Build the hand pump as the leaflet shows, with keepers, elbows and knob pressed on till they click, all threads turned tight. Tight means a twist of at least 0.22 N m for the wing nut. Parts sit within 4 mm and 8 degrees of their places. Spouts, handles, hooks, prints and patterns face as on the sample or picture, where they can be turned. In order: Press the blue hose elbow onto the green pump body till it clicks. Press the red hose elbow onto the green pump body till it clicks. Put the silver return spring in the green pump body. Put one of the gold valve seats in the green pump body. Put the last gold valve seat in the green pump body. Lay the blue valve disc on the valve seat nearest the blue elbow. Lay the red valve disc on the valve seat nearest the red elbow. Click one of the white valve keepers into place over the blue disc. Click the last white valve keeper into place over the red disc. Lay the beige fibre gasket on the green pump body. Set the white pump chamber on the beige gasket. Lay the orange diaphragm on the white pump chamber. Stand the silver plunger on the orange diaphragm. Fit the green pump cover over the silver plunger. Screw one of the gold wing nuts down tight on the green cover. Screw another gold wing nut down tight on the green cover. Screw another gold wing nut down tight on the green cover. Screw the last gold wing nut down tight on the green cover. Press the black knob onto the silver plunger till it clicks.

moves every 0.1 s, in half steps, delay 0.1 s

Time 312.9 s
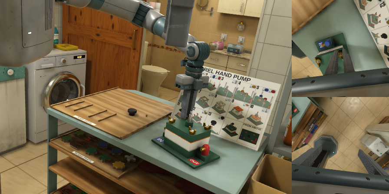C519 R510511348500600500494500400128e467457276 L553605508500600501587500549016e496513565

L499498496498534500500e507494495
L499498496498582500500
L499498496500622500500
L499498494500640500500
L497498493500646500500e512488492
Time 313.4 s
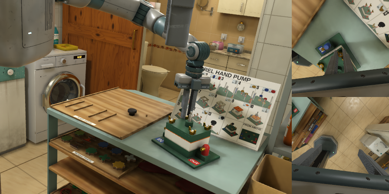C519 R510511348500600500494500400128e467457276 L553605508500600501599500515015e496511565

L495498493500646500500
L495498495500648502500
L493498494500646502500
L491498494500648502500e510490494
L491498496500646502500e510488494
